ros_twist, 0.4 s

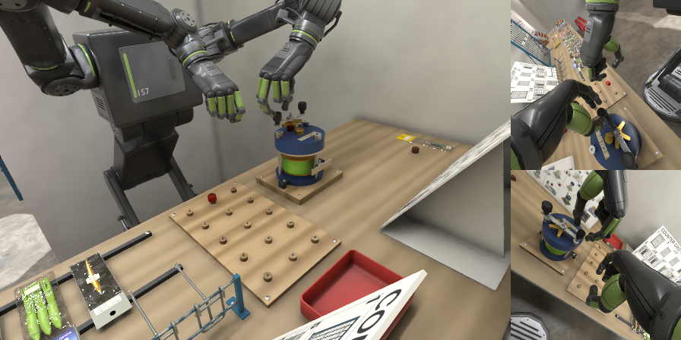R 384 22 173, 0 0 -100, 100 9 0, 13, tips 18 27 106, 18 67 108, 6 43 74, -10 40 66, -22 39 60. L 462 111 201, -5 3 -100, 10 100 2, 26, tips 14 -26 124, 24 -67 125, 6 -67 125, -10 -40 63, -21 -39 58. Base. Camera 920 -343 408, -67 55 -49, 66 75 -7

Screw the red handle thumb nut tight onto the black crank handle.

right_twist: {linear: {x: 0.000, y: 0.000, z: 0.000}, angular: {x: 0.00, y: 0.00, z: 0.00}}
right_gripper: {position: 0.014}
right_thumb: {thumb_x: 0.000, thumb_y: 0.000, thumb_z: 0.000}
right_index: {index_x: 0.000, index_y: 0.000, index_z: 0.000}
right_middle: {middle_x: 0.000, middle_y: 0.000, middle_z: 0.000}
right_ring: {ring_x: 0.000, ring_y: 0.000, ring_z: 0.000}
right_little: {little_x: 0.000, little_y: 0.000, little_z: 0.000}
left_twist: {linear: {x: 0.000, y: 0.001, z: 0.032}, angular: {x: 0.00, y: 0.00, z: 0.00}}
left_gripper: {position: 0.026}
left_thumb: {thumb_x: 0.000, thumb_y: 0.000, thumb_z: 0.000}
left_index: {index_x: 0.000, index_y: 0.000, index_z: 0.000}
left_middle: {middle_x: 0.000, middle_y: 0.000, middle_z: 0.000}
left_ring: {ring_x: 0.000, ring_y: 0.000, ring_z: 0.007}
left_little: {little_x: -0.001, little_y: 0.001, little_z: 0.003}
cmd_vel: {linear: {x: 0.000, y: 0.000}, angular: {z: 0.000}}
